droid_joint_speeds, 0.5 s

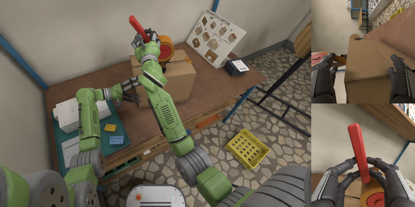R joints -31 -2 52 80 -20 -52 106, 676 45 448, 99 14 0, 13 -91 39, 16, tips 19 -18 147, 18 14 145, -18 21 147, -18 -12 145. L joints 15 4 30 64 111 -106 -48, 594 84 204, 33 -92 -21, -6 20 -98, 126, tips 18 74 147, 18 -74 147, -18 -75 147, -18 75 147. Torso joints 707. Base. Head 0 55. Camera 105 2 783, 57 0 -82, 0 -100 0

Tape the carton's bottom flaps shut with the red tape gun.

[-0.35, 0.29, -0.20, -0.25, -0.48, -0.08, 0.19, 0.99, 0.000, 0.000, 0.000, 0.000, 0.000, 0.000, 0.000, 0.000, 0.000, 0.000, 0.000, 0.000, -0.08, 0.08, -0.12, -0.12, -0.06, 0.15, -0.20, 0.00, 0.000, 0.000, 0.000, 0.000, 0.000, 0.000, 0.000, 0.000, 0.000, 0.000, 0.000, 0.000, 0.000, 0.000, 0.000, 0.000, 0.00, 0.00]
